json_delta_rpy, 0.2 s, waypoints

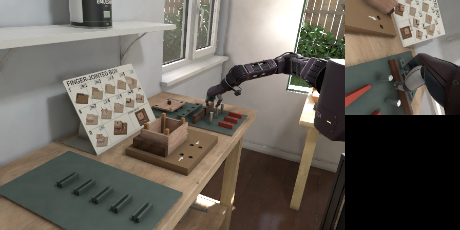R 396 -453 106, -2 -34 -94, 100 -6 0, 14, tips 12 20 104, 13 58 105, 5 36 62, -9 33 55, -18 34 49. Base. Camera 614 817 549, -2 -93 -37, -100 0 5

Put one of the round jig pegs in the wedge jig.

{"arm": {"position": {"x": 0.5, "y": -0.4, "z": -11.4}, "grip": 0.23, "thumb": {"thumb_x": 0.0, "thumb_y": -3.0, "thumb_z": 0.0}, "index": {"index_x": 0.0, "index_y": 3.0, "index_z": 0.0}, "middle": {"middle_x": -0.2, "middle_y": 0.4, "middle_z": 0.2}, "ring": {"ring_x": -0.1, "ring_y": -0.1, "ring_z": -0.9}, "little": {"little_x": 0.1, "little_y": 0.0, "little_z": 0.1}}, "base": {"forward": -0.5, "left": -0.4, "turn_left": 0.0}}
